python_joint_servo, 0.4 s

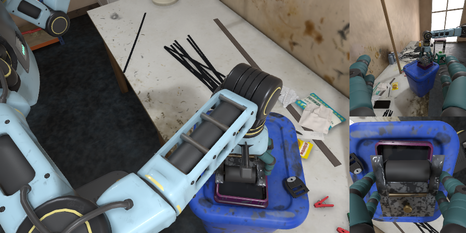R joints 42 79 -43 103 -100 89 56, 439 -420 370, 4 0 -100, -82 57 -3, 93, tips 19 -55 132, 19 55 132, -19 55 132, -19 -55 132. L joints 22 19 18 131 -83 86 -119, 409 135 656, 31 -95 -7, -94 -31 -12, 112, tips 19 66 131, 19 -66 131, -19 -66 131, -19 66 131. Torso joints 863. Camera 227 -619 886, 22 58 -79, 88 -46 -8
right.servo_j([0.732, 1.371, -0.758, 1.805, -1.737, 1.557, 0.971])
right.gripper.move(0.093)
right.move_thumb(0.019, -0.055, 0.132)
right.move_index(0.019, 0.055, 0.132)
right.move_middle(-0.019, 0.055, 0.132)
right.move_ring(-0.019, -0.055, 0.132)
left.servo_j([0.382, 0.340, 0.306, 2.294, -1.440, 1.501, -2.082])
left.gripper.move(0.112)
left.move_thumb(0.019, 0.066, 0.131)
left.move_index(0.019, -0.066, 0.131)
left.move_middle(-0.019, -0.066, 0.131)
left.move_ring(-0.019, 0.066, 0.131)
torso.move(0.863)

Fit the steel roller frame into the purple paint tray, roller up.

right.servo_j([0.737, 1.345, -0.761, 1.729, -1.734, 1.575, 0.937])
right.gripper.move(0.078)
right.move_thumb(0.019, -0.023, 0.132)
right.move_index(0.019, 0.005, 0.128)
right.move_middle(-0.019, 0.005, 0.128)
right.move_ring(-0.019, -0.005, 0.128)
left.servo_j([0.380, 0.340, 0.308, 2.295, -1.439, 1.502, -2.082])
